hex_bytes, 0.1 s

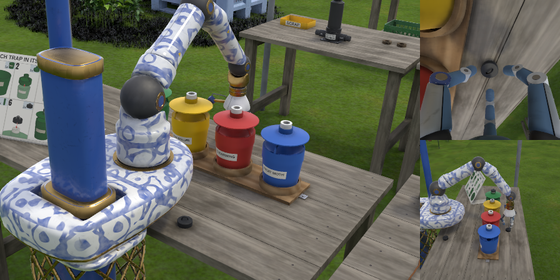R 122 818 1717, 1 100 -1, 71 0 71, 55, tips 0 -36 146, 31 18 146, -31 18 147. Base. Camera 875, 2 44 90, 100 -4 0

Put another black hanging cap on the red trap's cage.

8008008008008008009CB800800800800800800800800800800800800
